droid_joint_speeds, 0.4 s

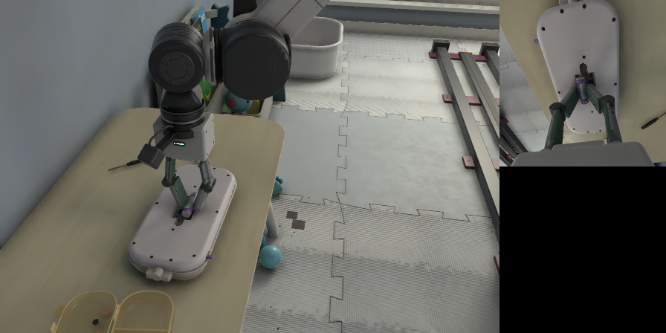R joints -13 72 138 0 90 -74, 812 185 53, 0 0 -100, 100 -5 0, 14. Torso joints 22. Camera 618 776 556, 13 -81 -58, -99 -16 0

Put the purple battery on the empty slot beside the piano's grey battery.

[0.00, 0.01, 0.00, 0.00, 0.00, 0.00, 0.77, 0.000]
